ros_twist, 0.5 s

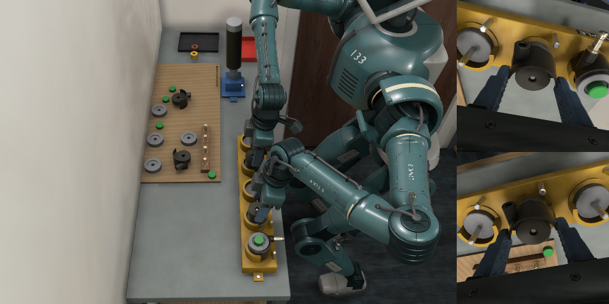R 361 128 98, 13 -1 -99, 0 100 -1, 57. L 362 304 98, 25 0 -97, 2 100 0, 57. Base. Camera 454 949 1049, -2 -66 -75, -100 2 0

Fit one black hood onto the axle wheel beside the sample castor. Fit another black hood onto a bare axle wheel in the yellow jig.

right_twist: {linear: {x: 0.000, y: 0.000, z: -0.043}, angular: {x: 0.00, y: 0.00, z: 0.00}}
right_gripper: {position: 0.050}
left_twist: {linear: {x: 0.001, y: 0.000, z: -0.043}, angular: {x: 0.00, y: 0.00, z: 0.00}}
left_gripper: {position: 0.050}
cmd_vel: {linear: {x: 0.000, y: 0.000}, angular: {z: 0.000}}
